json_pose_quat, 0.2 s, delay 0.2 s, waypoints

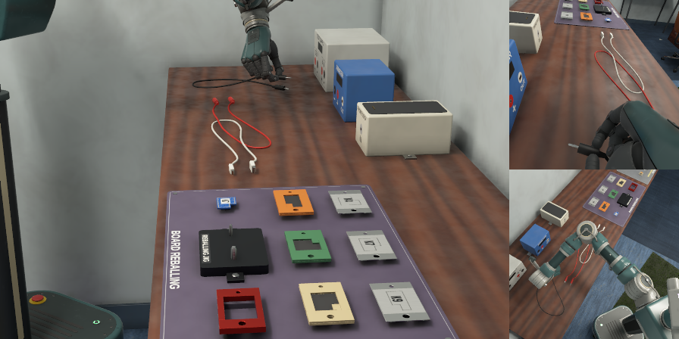R 386 -524 52, 16 -42 -89, -98 -20 -8, 1, tips 18 35 106, 18 58 108, 7 44 67, -10 42 59, -22 41 54. Base. Camera -1244 -1471 536, 79 49 -35, 53 -85 0
{"arm": {"position": [0.386, -0.524, 0.052], "rotation": [0.112, 0.747, -0.623, 0.201], "gripper": 0.001, "thumb": [0.018, 0.035, 0.106], "index": [0.018, 0.058, 0.108], "middle": [0.007, 0.044, 0.067], "ring": [-0.010, 0.042, 0.059], "little": [-0.022, 0.041, 0.054]}, "base": [0.000, 0.000, 0.000]}

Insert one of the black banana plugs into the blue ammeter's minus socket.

{"arm": {"position": [0.373, -0.556, 0.051], "rotation": [0.084, 0.791, -0.565, 0.222], "gripper": 0.000, "thumb": [0.018, 0.037, 0.105], "index": [0.018, 0.055, 0.107], "little": [-0.021, 0.041, 0.054]}}
